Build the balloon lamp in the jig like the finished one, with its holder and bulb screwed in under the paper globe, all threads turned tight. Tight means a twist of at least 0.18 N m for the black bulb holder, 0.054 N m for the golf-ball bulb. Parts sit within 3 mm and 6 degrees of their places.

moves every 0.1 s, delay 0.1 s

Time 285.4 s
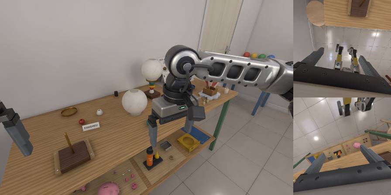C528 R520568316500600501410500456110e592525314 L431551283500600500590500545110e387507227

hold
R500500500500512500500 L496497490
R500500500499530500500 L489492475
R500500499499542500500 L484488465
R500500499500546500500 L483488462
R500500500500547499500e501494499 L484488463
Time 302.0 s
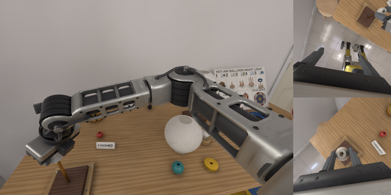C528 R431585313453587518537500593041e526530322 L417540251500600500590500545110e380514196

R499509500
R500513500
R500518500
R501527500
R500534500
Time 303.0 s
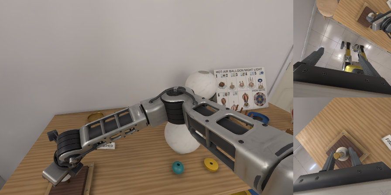C528 R431613313453587518537500593041e523546320 L417541251500600500590500545110e380514196

R500514500500500500515
hold
R500501500
hold
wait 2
R506488497
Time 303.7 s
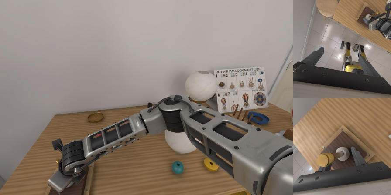C528 R431618313453587518537500593056e523548319 L417541251500600500590500545110e380514196

R514477497500501500500
R522476509501505501500
R526484523501509503503
R523492539502512504500e527495508
R519499549502513504500e523496506
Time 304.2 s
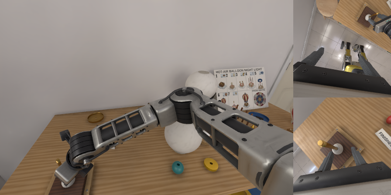C528 R440609319453585524545500589059e535543324 L417541251500600500590500545110e380514196

R513502555503513504500
R508502556503514504500
R503502556503514504500
R500502557504515504500
R496503557504515504500
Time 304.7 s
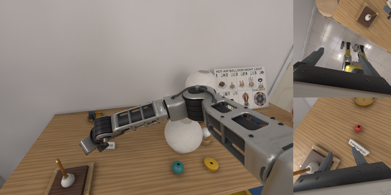C528 R445609349455580540566500575059e539545324 L417540251500600500590500545110e380514196

R493504554504515503500e477506494
R492507543504512503500
R492508530503509502500
R496507515502505501500
R498502504
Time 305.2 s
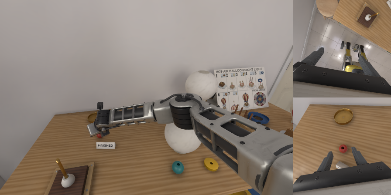C528 R442612372461575554581500558059e528549321 L417540251500600500590500545110e380514196

hold
hold
hold
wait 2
R496512504
R493524507
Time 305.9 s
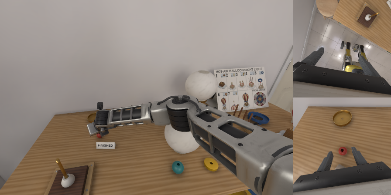C528 R441613372461574555581500558059e527551320 L417540251500600500590500545110e380514196

R492526507
R495520506
R497513503
R499508502
R499503501
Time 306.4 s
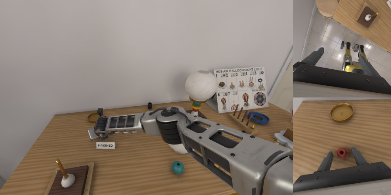C528 R438624375461574554581500558059e520557316 L417540251500600500590500545110e380514196

hold
hold
R500500500500500500460
R500500500500500500460
R500500500500500500460
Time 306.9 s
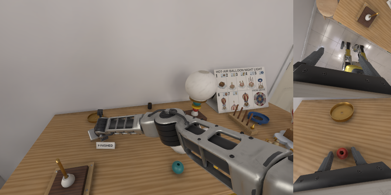C528 R438624375461574555581500558033e520557315 L417540251500600500590500545110e380514196

R500500500500500500490
R500500500500500500490
R500500500500500500490
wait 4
R500493500
R499485498
R497474490500496500500
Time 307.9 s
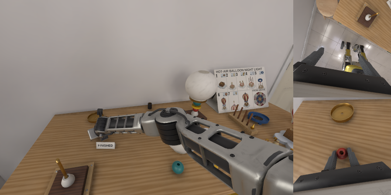C528 R438621375461574555581500558033e521555317 L417540251500600500590500545110e380514196

R494468478500491500500
R492464468500488500500
R491466460499487500500
R491467457499486500500e515478508
R491469456500486500500e511478506
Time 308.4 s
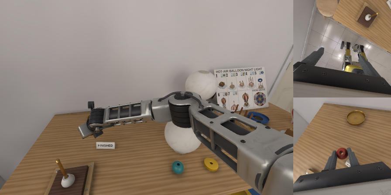C528 R434603358450574545567500574033e531545323 L417541251500600500590500545110e380514196

R492470454500486500500e509481504
R493472452500486500500e506484503
R494472453500486500500e506483503
R495474452499486500500e502483502
R496475451499486500500
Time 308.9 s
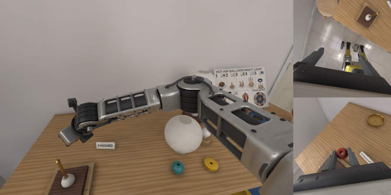C528 R431587332441574531546500589033e534534324 L417540251500600500590500544110e380514196

R497477451500486500500
R499490457500488499500
R499498468500491500500
R499501483499495500500
hold
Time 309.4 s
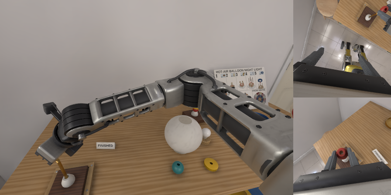C528 R430583313436574519529500596033e534532324 L417541251500600500590500545110e380514196

hold
hold
R500505500
R501509500
R500509500
R500509500
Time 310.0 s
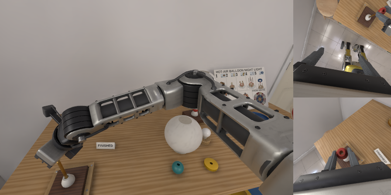C528 R430585313436575519529500596033e534534324 L417541251500600500590500545110e380514196

R500513500
R500519500
R500528500e498513499
R500536500
R500539500
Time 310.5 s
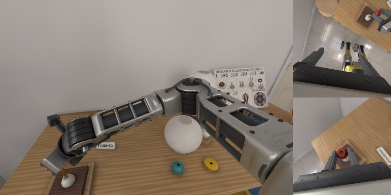C528 R430596313436575519529500596033e533541324 L417541251500600500590500545110e380514196

R501538500
R501527500
R500514500501500500516
R500505500
R500502500500500500500
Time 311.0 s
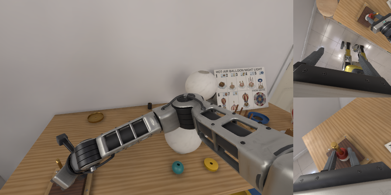C528 R430610313436574520529500596049e532549322 L417541251500600500590500545110e380514196

hold
hold
hold
R509490497
R518479495e517484507
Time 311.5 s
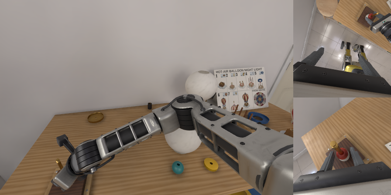C528 R432609312436574519529500596049e533549323 L417541251500600500590500545110e380514196

R527472498
R533470502499501498500
R539469506499501497500
R543470510499501497500e543474504
R546473512499501498500e547474500 Le500500500
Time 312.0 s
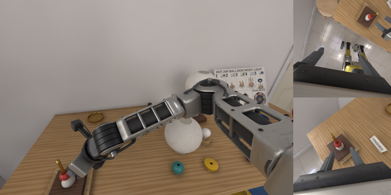C528 R450593314438576520530500595049e551536326 L417541251500600500590500545110e380514196

R548475512499501498500
R550478511499501497500
R551481511499501497530
R552484512499501497500
R553486511e554493475
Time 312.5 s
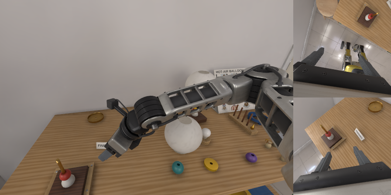C528 R477581320442579520532500595079e580528320 L417541251500600500590500545110e380514196

R554490510499501498500e553498470
R555493510499501497500e553503465
R555497509e549508460
R555500508499501498500
R556503507499501497500
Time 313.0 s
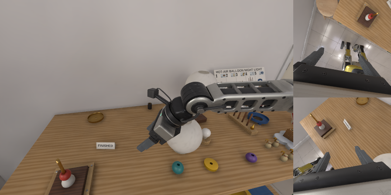C528 R507578325445581520534500594079e608531300 L417541251500600500590500545110e380514196

R555506506
R554510505499501498500
R554513505499501498500
R553517503499501498500e517515453
R552520503499501498500
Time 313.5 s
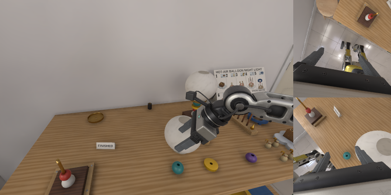C528 R536584328448583519535500593079e622539274 L417541251500600500590500545110e380514196

R550523502500501497500
R549527501
R547530501499500498500e503505473
R545533502499500498500e501505481
R541537504499501498500e501504487
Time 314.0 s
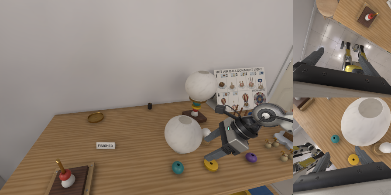C528 R562599329451585519536500593079e625542257 L417541251500600500590500545110e380514196

R536540505500501498500
R523535508500501498500
R511528509
R503515507
R501505503
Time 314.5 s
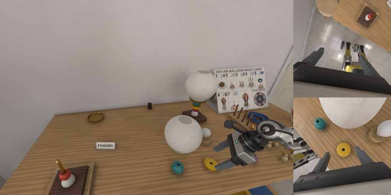C528 R572615332453586519537500593079e625542260 L417540251500600500590500545110e380514196

hold
hold
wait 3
R496510501
R493520503
R493521503e497495520
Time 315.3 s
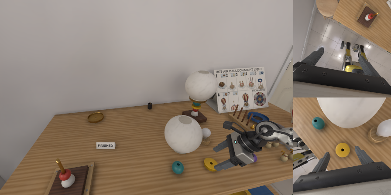C528 R571618333453586519538500593079e625542263 L417541251500600500590500545110e380514196

R495517502e497492519
R498512501e498492513
R499506501e499495507
R499502500
hold
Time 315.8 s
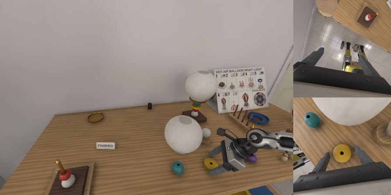C528 R570625334453586519538500593079e624539269 L417541251500600500590500545110e380514196

hold
R500500500500500500460
R500500500500500500460
R500500500500500500460
R500500500500500500490
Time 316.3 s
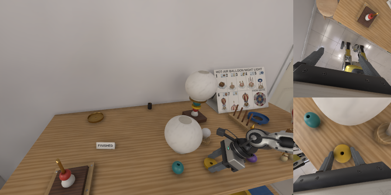C528 R569625334453586519538500593052e624539269 L417541251500600500590500545110e380514196

R500500500500500500490
R500500500500500500490
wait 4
R500494500
R498485498500499500500
R489475491500497500500
R479468484500494500500
R468465482500492500500
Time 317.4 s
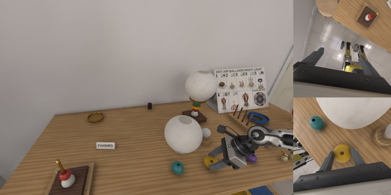C528 R566617331453586518535500594052e625537264 L417541251500600500590500545110e380514196

R461466483499492500500e500499501
R456468486499492500500e498502511
R452470489500492500500e495501523
R449474491500492501500
R448478492500492501500
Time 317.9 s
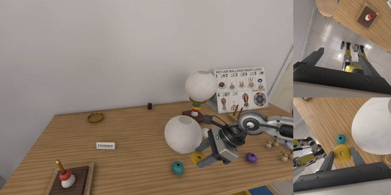C528 R544600323451587511521500598052e623537272 L417541251500600500590500545110e380514196

R447480494500492501500
R447482494500492500500
R446484495500492500500
R445485496500492501500
R445487496500492501500e458489548
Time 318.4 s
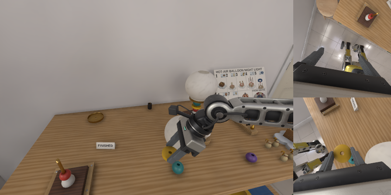C528 R515590320450587503506500600052e609534299 L417541251500600500590500545110e380514196

R445488496500493500500e453485545
R445489496500493500500
R444491495500492501500
R444492495500492501500
R444493495500493500500
